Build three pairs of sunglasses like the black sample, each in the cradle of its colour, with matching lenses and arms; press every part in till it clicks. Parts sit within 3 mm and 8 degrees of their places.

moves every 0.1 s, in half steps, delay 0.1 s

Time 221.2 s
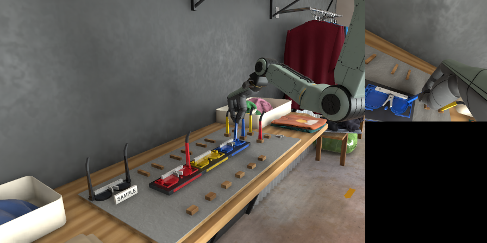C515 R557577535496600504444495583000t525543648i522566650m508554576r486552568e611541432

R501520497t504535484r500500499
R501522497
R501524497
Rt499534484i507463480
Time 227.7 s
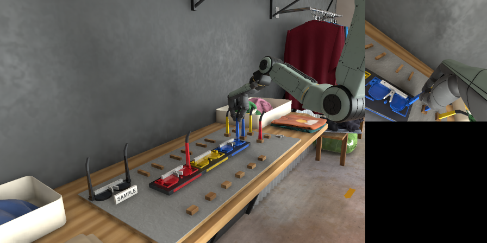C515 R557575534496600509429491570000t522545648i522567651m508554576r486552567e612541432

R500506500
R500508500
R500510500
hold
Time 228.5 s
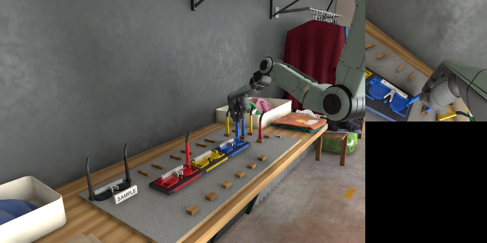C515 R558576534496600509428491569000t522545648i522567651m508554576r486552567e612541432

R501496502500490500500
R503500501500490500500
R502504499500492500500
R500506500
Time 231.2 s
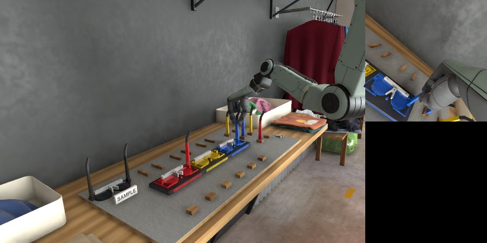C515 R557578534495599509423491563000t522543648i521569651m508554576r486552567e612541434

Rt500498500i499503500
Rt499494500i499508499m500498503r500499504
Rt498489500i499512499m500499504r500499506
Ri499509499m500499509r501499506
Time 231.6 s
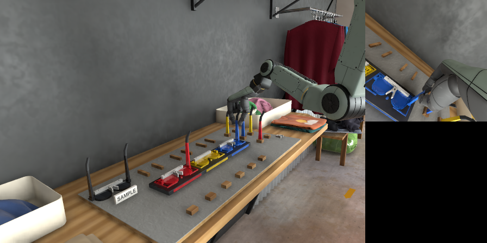C515 R557579534496600509423491563004t522540648i521572650m508554577r486551568e612541434

Rt498496500i499504500m500501506r501499506
Rt499500501m500500503r500499506
R500496500t499497501i499503501m500500503r500498505
R502484499t499495500i499505500m500500503r500499503
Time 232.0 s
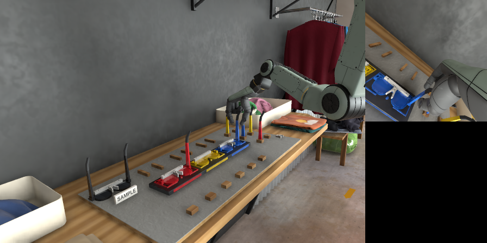C515 R557579534495600509423491563016t520532648i520581650m508553584r487549576e612541434

R504468499
R509454494m500500503
R514448492t500499500
R513446490
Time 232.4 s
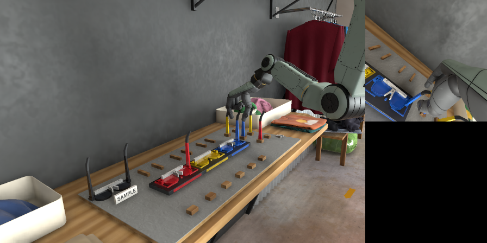C515 R558572534495599509423491563023t519527648i520586650m508553587r487548579e612541434

R514448492m500500501
R520460496498510501500
R527472504498522501500t500502500i500498500
R541486511497540499500t500505500i500495500
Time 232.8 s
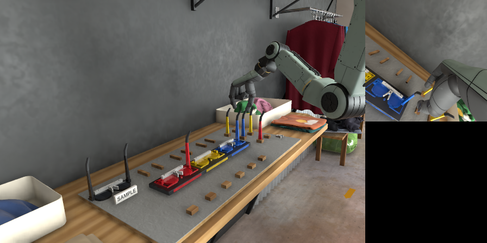C515 R562562532495599509425490565024t519526648i519586650m508552589r487548579e612541435

R554496517497556499500t500508500i501492500
R560500521497564499500t500504500i500495500
R562498525497568499500t500503500i500495500
R562500525497568499500t500503500i500496500
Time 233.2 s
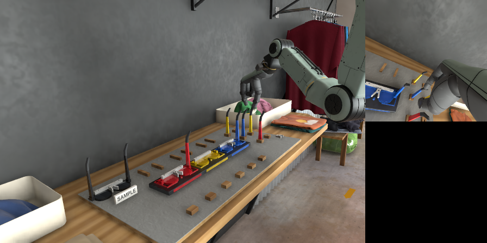C515 R573560536498600508455492589014t519533648i520579650m508552589r487548579e613542432

R564502526499568498500t500501500i500499500
R564500526499570498500t501508498i501491498m500500499r500500499
R564500524498570501500t500501500i500499500m499500500r500500501
R562500525498570501500t500503499i500496499r500500501
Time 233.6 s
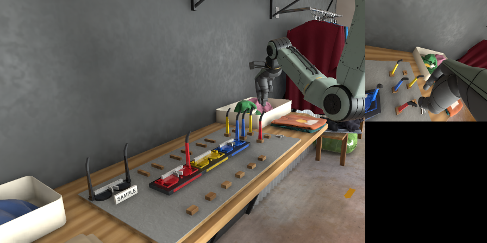C515 R587560541502600506505494600009t520536648i521575650m508553589r487548579e612541433

R564502526497570499500t501512497i502488496m500500497r500500497
R564500526500570500500t500499500i500501500m500500501r500500499
R562506525500568500500t500496502i499507502m500500501r500500501
R554524521500558500500m500500502r500500502
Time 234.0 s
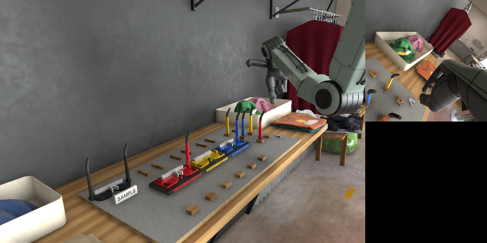C515 R602560546502600504555496583000t520544646i522566647m508552588r487548578e610539441

R544548517499546498500t500495501i499506501
R528580510499528498500t500494500i499507500
R510604504499512498500t500491500i499509500
R502614499t500492500i499508500
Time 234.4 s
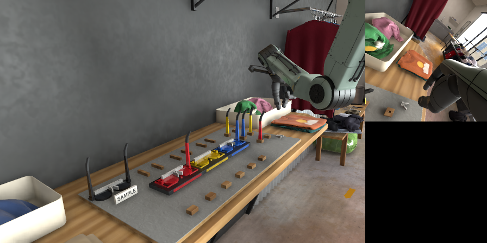C515 R611570550503600502580496559011t520535649i521578650m508553590r487548580e609537447

R499608498t500504500i500497500
R497582499i500495500
R497552499i500495500
R497524499t500501500i500499500
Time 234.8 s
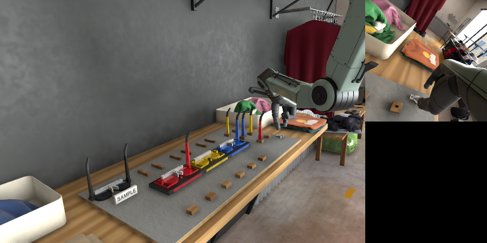C515 R612592550504600502581496558014t520533649i520580650m508552590r487548580e610538445

R500508500t500509498i501490498m500500499r500500499
R500500500t499500500i500498500m500500501r500500501
Rt500505499i501494499m500500499r500500499
Rt501515495i502485495m500500497r500500497
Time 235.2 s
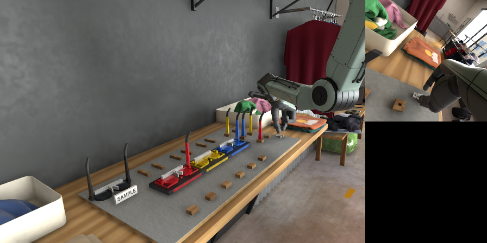C515 R611595550503600502581496558005t520540648i521574649m508552589r487548579e610538444

Rt500498501i500501501m500500501r500500501
R495508504i499507502m500500502r500500501
R489520509501502502500m500500502r500500502
R487526512501504502500
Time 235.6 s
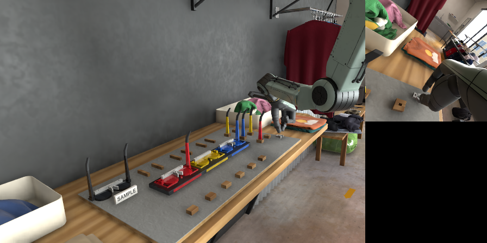C515 R611596550503600502581496558003t520540648i521572650m508552590r487548579e610538445

R492528507t500499500
R498520501
R500508500
hold
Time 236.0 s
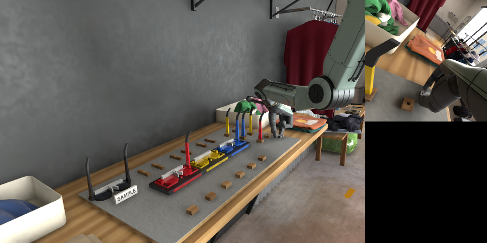C515 R609601552503600502582497557008t519537649i521576650m508552590r487548580e609536447

hold
Rt500502500i500498500
Rt500506500i500495500
hold
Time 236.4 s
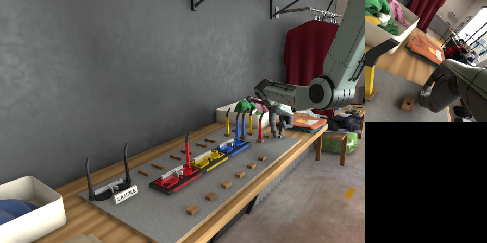C515 R609601552503600502582497557008t519537649i521575650m508552590r487548580e609536447

Rt501507499i501495500
Rt500507499i500495500
Rt500503499i500499499
Rt501506498i501496498m500500498r500500499
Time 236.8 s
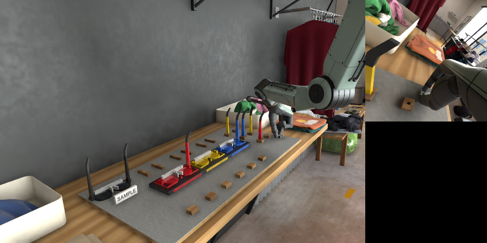C515 R609601552502600502582497557002t519541649i521570651m508552590r487548580e609536447

Rt501510497i501492497m500499496r500500496
R502500499t501512497i501490497
R500492500t501511497m500500496r500500496
R500482500t501508498i501492498m500500496r500500497
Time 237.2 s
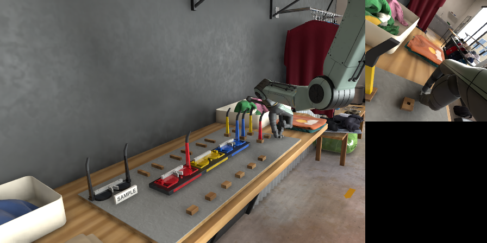C515 R609602552503600502582497557000t520542649i521570650m508552587r487548577e609537447

R500472500t501505499i501495499m500500496r500500497
R500468500t501504499i501496499m500500496r500501497
R500478500
Rm500501498r500501498
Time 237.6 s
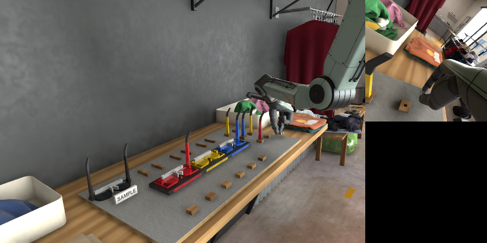C515 R609596552503600502582497557000t520542649i522570650m508552582r487549573e609537447

R500500500m500501500r500501499
hold
R499500498
R496500484
R489498463
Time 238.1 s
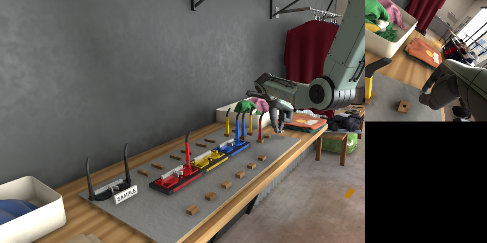C515 R609595552503600502582497557001t520542649i522570650m508553581r487550571e609537447

R479498433500498500500
R470498409500496500500r500500501
R466498389500496500500
R462498379498496501500t500506498i500494498m500500499r500500499
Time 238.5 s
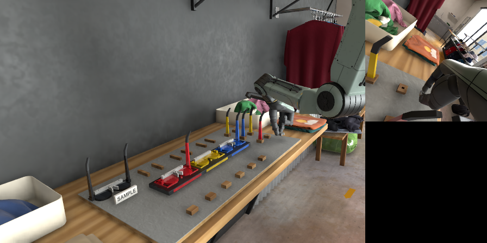C515 R605595538503600503581496558001t520542649i522570650m508553581r487550571e610541434

R461498378498496501500t501507498i501493498m500500498
R458498379498496501500t501508497i501492497m500500497r500501497
R448498383498496501500t501509497m500501497
R436498390498494501500t501510497i501491497r500501498
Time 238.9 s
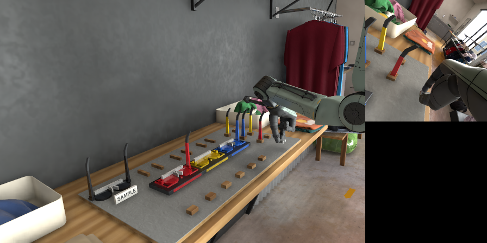C515 R596594512503600503580496561000t520542649i522570650m508553579r487551570e617544414

R419498407m500500498
R403498425496496501500m500500499
R388498448496494500500
R377498468496494501500
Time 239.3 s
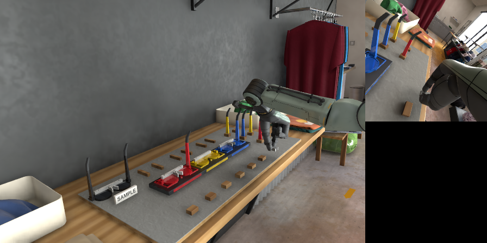C515 R580593491503600504577495563000t520542648i521570650m508554576r487552568e621544409

R370496483496496501500
R369496497496496501500
R368496504498496501500
R369496506499494503500
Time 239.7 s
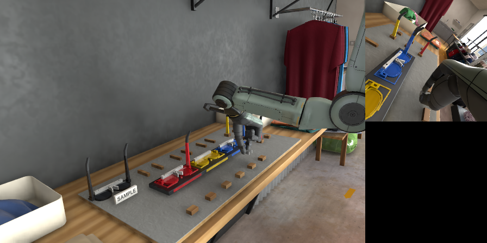C515 R556593486504600503575495566000t520542648i521570650m508554576r487552568e605543418

R377496505
R389496504499496503500
R418496505
R447496502499498503500
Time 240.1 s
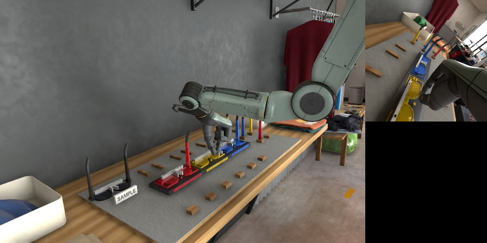C515 R526592487503600503573496568000t520542648i521570650m508554576r487552568e583536426

R475498502
Rt501508498i501492498
Rt501505499i501495499
Rt501504499i501496499m500499502r500499501
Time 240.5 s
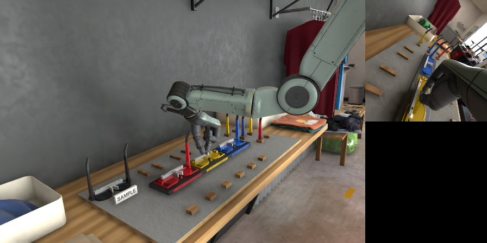C515 R518592488503600502572496569000t520542648i521570650m508554576r487552568e577533428

Rm500499503r500499502
R502510499m500499503r500499503
R504520499500498500500m500500502
R502520499
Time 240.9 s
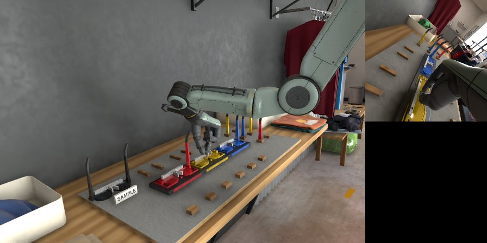C515 R519592487502600502572497569001t520542649i522570650m508553579r487550570e577533428

R500510500
R498506501
R500506500
hold
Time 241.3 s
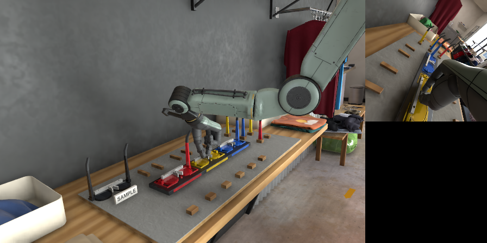C515 R519596487502600502572497570001t520542649i522570650m508553580r487550571e577533428

Rm500500501r500500501
Rt501506499i501494498
Rt500505499i500495499r500500499
Rt500504499i500496499m500500499r500500499
Rt500502499i500498499m500500499
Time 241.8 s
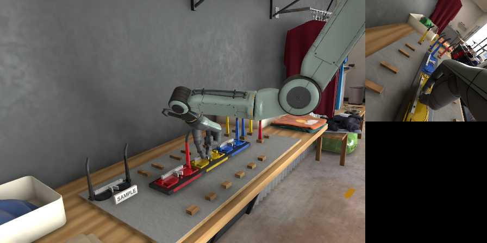C515 R519596487502600503572497570001t520542649i522570650m508553580r487550571e577533428

Rt500499500i501500500m500500499r500500501
Ri500501500m500500501
Rt500499500i500501500
Rt500499500i500501500
Rt501497500i500503500
Rt500495500i499505500
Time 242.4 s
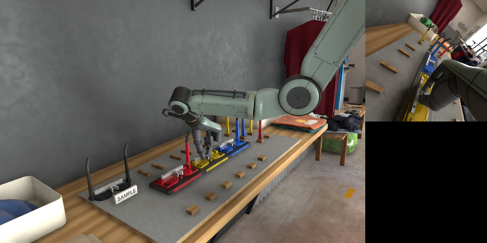C515 R519596487502600502572497570004t519540649i522572650m508553581r487550572e577533428

Rt500497500r500500501
Rm500500503r500499504
R500498500r500499506
R500488500r500499505
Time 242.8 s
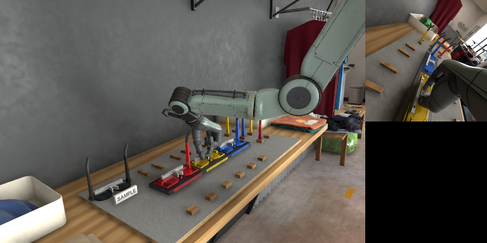C515 R519596487502600502572497570009t520536649i521576650m508553581r487550573e577533428

R500480500i500499500m500500503r500499504
R494480496498500501500
R485486491495500504500m500500503
R481492486494500507500m500500503
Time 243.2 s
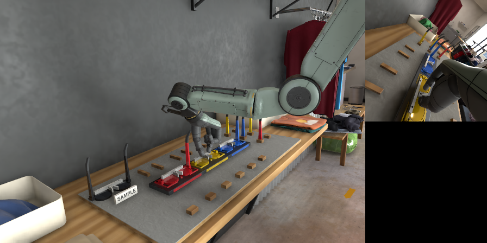C515 R518592487502600501572498570009t520536649i521576650m508553586r487548579e577533428

R482498488494500507500
R488500492495500504500m499500502
hold
Rm500500501
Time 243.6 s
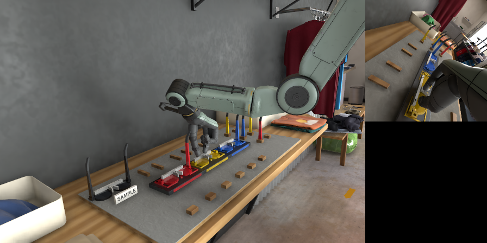C515 R515592484498600498572503570009t520536649i521576650m508553589r487548579e576533428

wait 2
R500506500
R500514500
R502518499
R504518499
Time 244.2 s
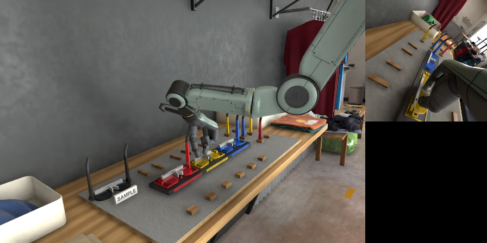C515 R515593484498600498572503570009t520536649i521576650m508553589r487548579e576533428

R505526496
R505532496i499502501
R502532495i499503501
R501532493i499505501
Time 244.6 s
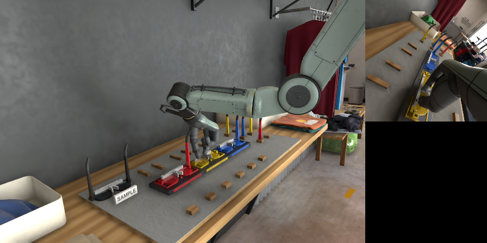C515 R515594485497600500572502569008t520536649i521573649m508553589r487548579e576533428

hold
Ri499506502
Ri499506502
hold
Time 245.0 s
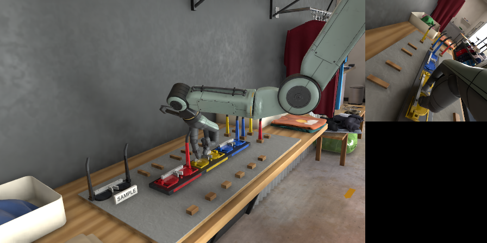C515 R515594485498600500572501569008t520536649i521573649m508553589r487548579e576533427

R502530495i499507503
R500516496i498507503
R499498498i498508503
R500470500
R503440503t500501500
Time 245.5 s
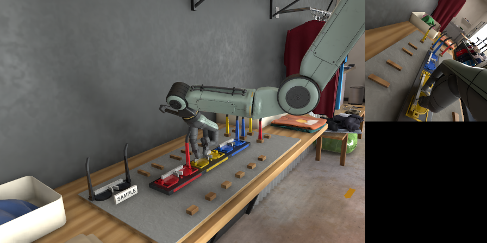C515 R515593484498600499572502570010t520536649i520577651m508553589r487548579e576533427

R516420517498492501500t500497500i500501499
R531418535500480500500t500496500i500499498
R548436556502468499500
R562458572501460497500
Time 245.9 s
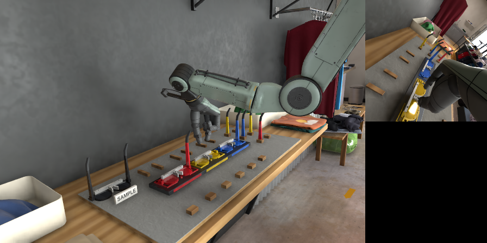C515 R517580487498600498568503573013t520535649i520580651m508553589r487548579e579534428

R571470579503456497500
R572472581504454499500
R572472581504454499500
R572474581504456499500
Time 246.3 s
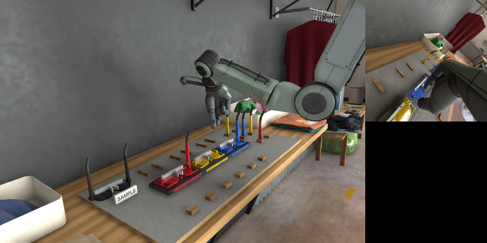C515 R532570505499600498539502592015t520532649i520580650m508553589r487548579e592539429

R572474581504456500500
R572474581504454500500
R572474581506454500500
R572474581506456500500
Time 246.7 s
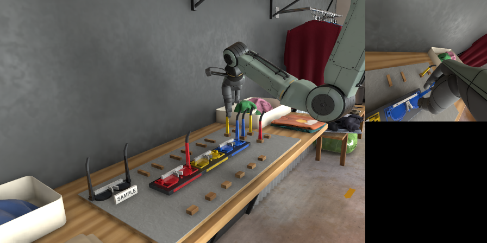C515 R548564522500600499505501600015t520532649i520580650m508553589r487548579e601540431

R572472581504456500500
R572472581503454501500
R572474581504454500500
R571474579504456500500
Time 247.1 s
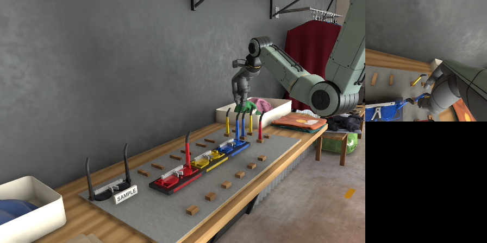C515 R563558540499600502471498596015t520532649i520580650m508553589r487548579e607539440

R570478577503458501500
R567488576503458501500
R553516561503466501500
R535542540503478501500
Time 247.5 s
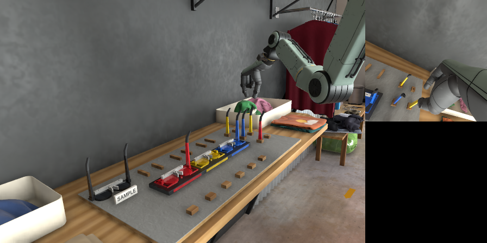C515 R578554558498600503441496581015t520532649i520580650m508553589r487548579e613533457

R518550517503490501500
R504542505
R497526499500500500500
hold
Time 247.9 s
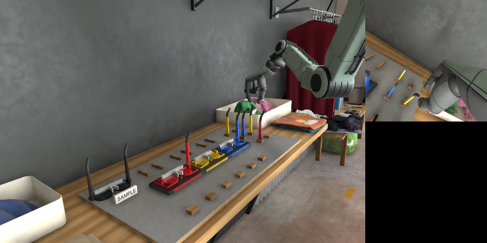C515 R584562563496600504433495574015t520532649i520580650m508553589r487548579e616531460

R500502500
hold
hold
R496512500502500499500
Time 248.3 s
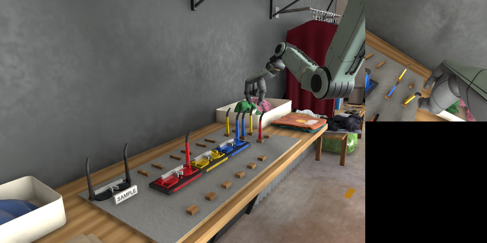C515 R583564563496600503433495574015t520532649i520580650m508553589r487548579e616531459

R491528504
R490540506
R489546509
R490546506
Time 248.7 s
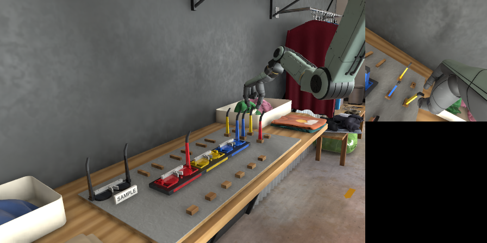C515 R582570564497600504433495574015t520532649i520580650m508553589r487548579e615531459

R493542505
R497534503502500499500
R498528501
R498516501
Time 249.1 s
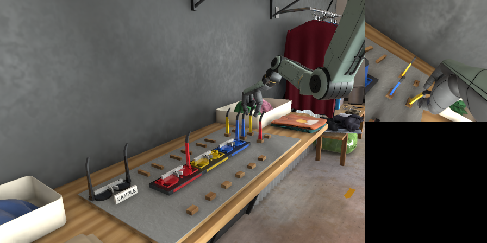C515 R580579565497600504433495574015t520532649i520580650m508553589r487548579e614531459

hold
hold
Rt500503500i500498500
Rt500506500i501495500
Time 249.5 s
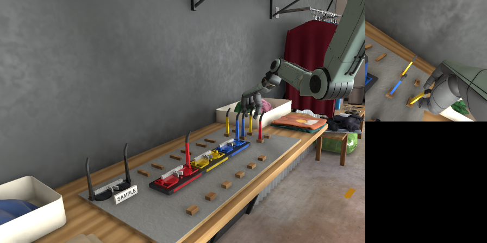C515 R580581566497600505433495574015t520532649i520580650m508553589r487548579e614532459

Rt500506500i501495500
Rt500505500i501495500
Rt500505500i500495500
Rt500505500i500495500
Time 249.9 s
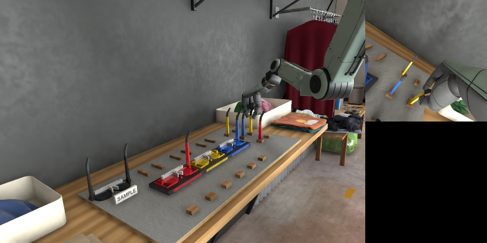C515 R580581566497600505433495574005t520539649i521574650m508553589r487548579e614532459

Rt500505500i501495500
Rt500505500i501495500
Rt500503499i500497499
Rt500510496i501490496m500500498r500500498
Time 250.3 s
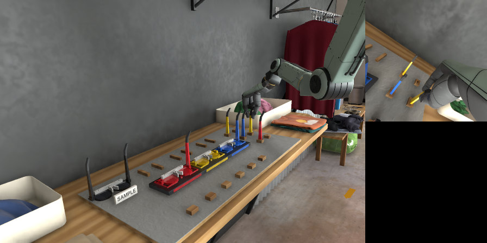C515 R580581566497600505433494574000t520543650i522570651m508553589r487548579e614532459

Rt502517494i503484494m500500496r500500496
Rt502519493i503482493
Ri503482493m500500496r500500496
R499494498m500500496r500500497
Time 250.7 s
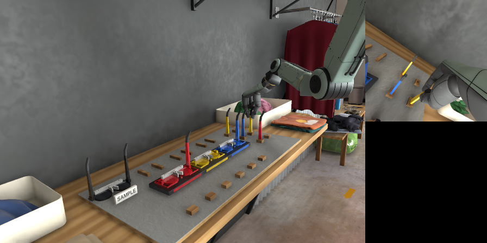C515 R580581566497600505433495574000t520545648i522568650m508553585r487548576e614532459

R500486500m500500496r500500497
R500478500m500500496r500501497
R500476500
R500476500m500500497r500501497
